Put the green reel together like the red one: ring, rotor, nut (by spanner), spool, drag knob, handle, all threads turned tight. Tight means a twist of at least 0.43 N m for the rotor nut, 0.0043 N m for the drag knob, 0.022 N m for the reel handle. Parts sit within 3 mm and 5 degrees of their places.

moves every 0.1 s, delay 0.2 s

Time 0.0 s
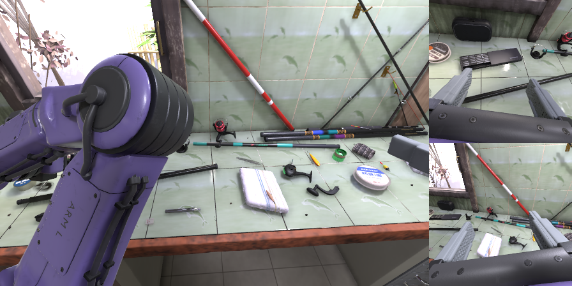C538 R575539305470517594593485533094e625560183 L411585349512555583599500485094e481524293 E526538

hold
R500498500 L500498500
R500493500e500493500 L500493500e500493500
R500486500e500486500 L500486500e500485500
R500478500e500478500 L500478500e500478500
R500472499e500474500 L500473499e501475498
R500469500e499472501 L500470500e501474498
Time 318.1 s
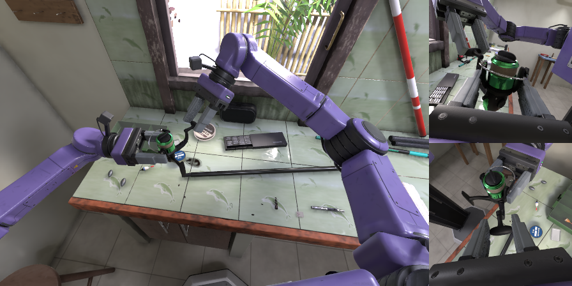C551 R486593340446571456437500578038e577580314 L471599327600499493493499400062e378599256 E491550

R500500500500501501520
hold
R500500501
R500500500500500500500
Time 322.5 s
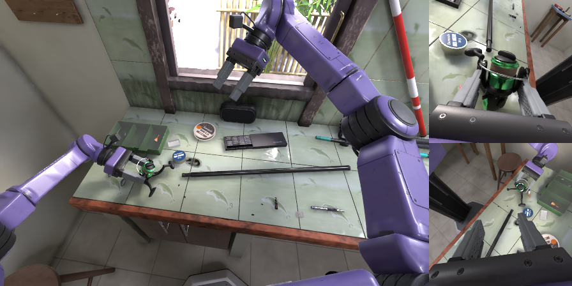C551 R508578357445571456437500578058e579565313 L441651338588543481491476403062e387599269 E491550

L500499500
hold
hold
hold
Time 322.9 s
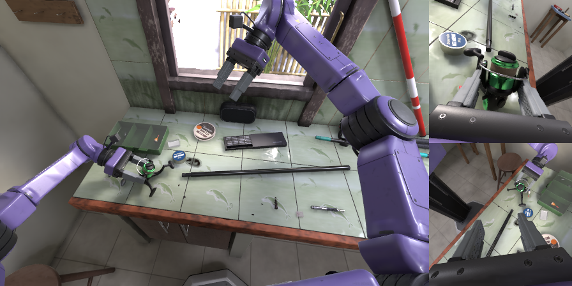C551 R508578357445571456437500578058e579565313 L441651338588543481490476403062e387599269 E491550

hold
hold
L500500500500500500520
hold
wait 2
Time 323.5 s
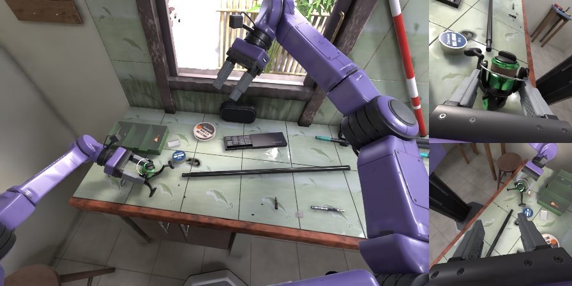C551 R508578357445571456438500578058e579565313 L441651338588543481491476403082e387599269 E491550

L497498500
L487493502
L475486505
L463477508
L457468509
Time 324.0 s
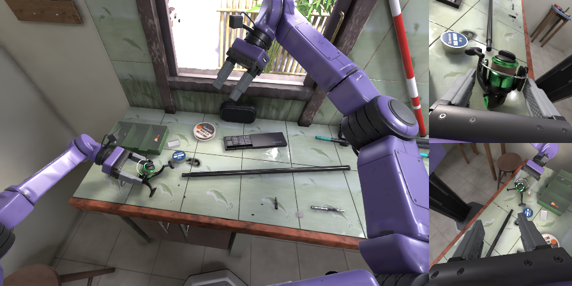C551 R508578357445571456437500578058e579565313 L438649338588543481491476403082e387599270 E491550

L458459509
L464455508
L472458506
L480466504
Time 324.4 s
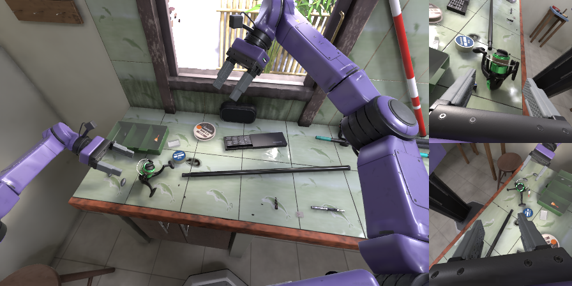C551 R508578357445571456438500578058e579565313 L424637342588543481491476403082e386593272 E491550

L489481502
hold
hold
hold
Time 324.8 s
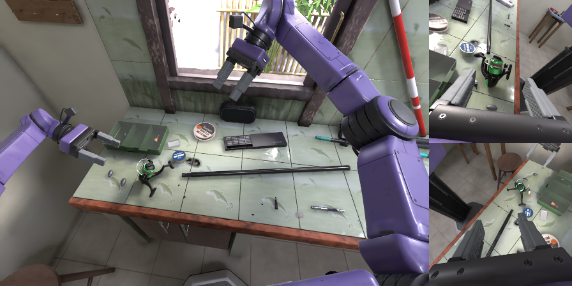C551 R508578357445571456438500578058e579565313 L417626343588543481491476403082e386586273 E491550

hold
hold
hold
hold
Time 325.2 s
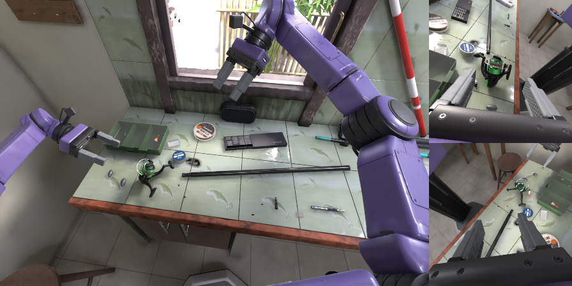C551 R508578357445571456438500578058e579565313 L417627343588543481491476403082e386586273 E491550

hold
hold
hold
hold
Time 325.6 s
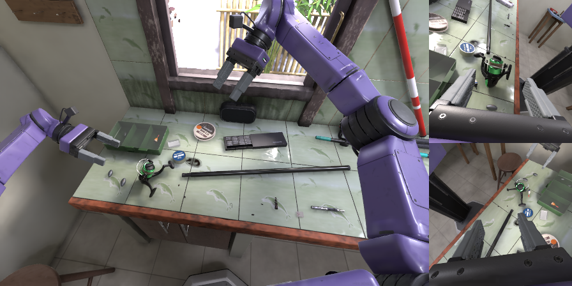C551 R508578357445571456437500578058e579565313 L417627343588543481491476403082e386586273 E491550

done
